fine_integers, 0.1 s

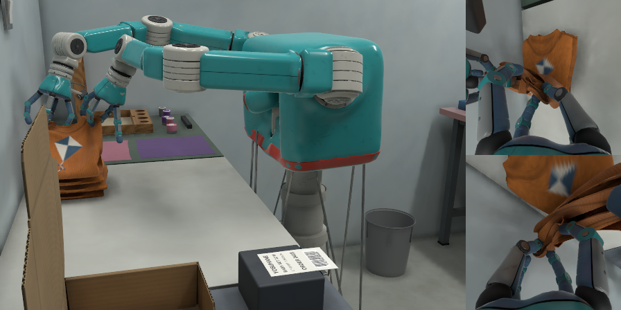R 670 -122 185, 33 26 -91, 2 96 28, 1, tips 0 -6 124, 40 0 123, 0 9 122, -40 0 123. L 547 -113 184, 47 -18 -86, -68 -70 -23, 1, tips 0 6 126, 48 0 123, 0 -9 122, -94 0 111. Base. Camera 528 1245 484, -24 -93 -28, -97 25 0
67041,-12160,18491,965,27782,3920,140,0,-604,12411,3956,0,12294,0,877,12164,-3981,0,12307,54682,-11267,18407,-27530,12114,-8124,136,0,596,12585,4845,0,12331,0,-880,12221,-9366,0,11089,0,0,0

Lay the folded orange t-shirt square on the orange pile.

67051,-13260,17728,1022,27798,4189,0,0,132,12026,3944,0,12297,0,-144,11600,-3948,0,12302,54699,-12404,17658,-27656,12095,-8322,0,0,-391,12033,4810,0,12330,0,169,11663,-9595,0,10852,-4,0,0
